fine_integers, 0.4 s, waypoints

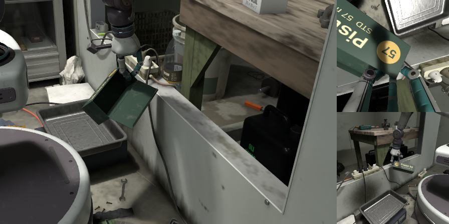R 443 160 364, 17 7 -98, 71 68 17, 0, tips 0 -9 124, 4 3 122, -4 2 121. Camera 32 -799 840, 43 76 -49, 88 -46 5
44314,16019,36389,11897,27616,1970,0,0,-860,12362,449,259,12212,-360,208,12092

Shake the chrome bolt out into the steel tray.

43238,21024,34094,18518,24328,2563,2757,0,1653,10651,-1985,-1203,9858,1937,-1075,10073
